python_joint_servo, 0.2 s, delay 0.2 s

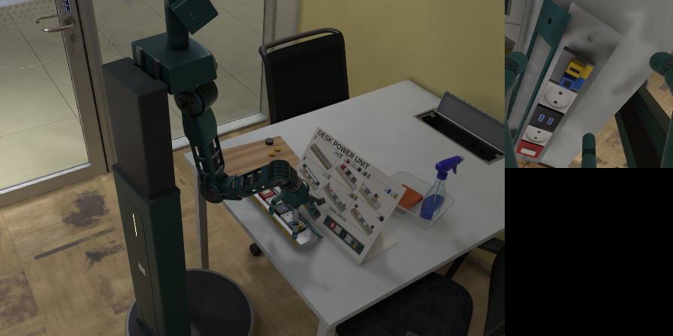R joints 65 4 126 33 -104 139, 270 -265 90, -1 0 -100, -99 13 1, 139, tips 0 -79 153, 67 39 152, -67 39 153. Torso joints 641. Base. Camera -669 -1160 1323, 51 60 -62, 78 -63 2
arm.servo_j([1.126, 0.078, 2.203, 0.585, -1.814, 2.424])
arm.gripper.move(0.139)
arm.move_thumb(0.000, -0.079, 0.153)
arm.move_index(0.067, 0.039, 0.152)
arm.move_middle(-0.067, 0.039, 0.153)
torso.move(0.641)
base.move(0.000, 0.000, 0.000)

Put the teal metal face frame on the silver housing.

arm.servo_j([1.121, 0.051, 2.194, 0.576, -1.781, 2.401])
arm.move_thumb(0.000, -0.078, 0.153)
arm.move_index(0.068, 0.039, 0.153)
